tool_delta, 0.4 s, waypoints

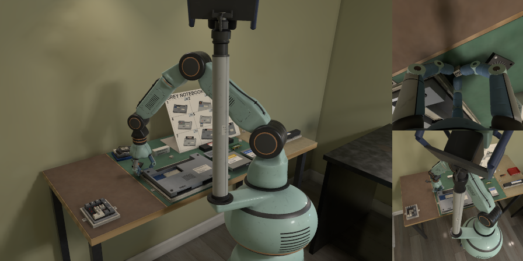R -224 762 1295, 1 100 0, 29 0 96, 16, tips 0 -17 133, 13 7 132, -15 9 133. Base. Camera 1617, 1 39 92, 100 -3 0

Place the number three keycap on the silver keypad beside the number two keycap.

R500496482500501496485t500503498i497498498m504497497
